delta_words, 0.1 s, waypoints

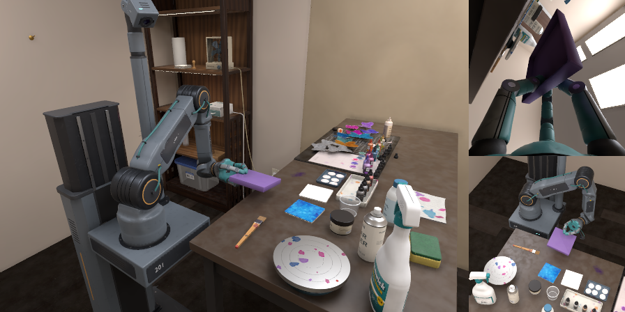R 22 467 952, 61 -25 -75, 0 -95 32, 0, tips 0 -12 145, 5 3 145, -5 3 146. Camera 545, -1 39 92, 100 2 0

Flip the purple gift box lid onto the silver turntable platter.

R right 5 up 19 near 5 tipnear 4 cw 1 tipleft 6 open 4t500514492i482489487m518489486
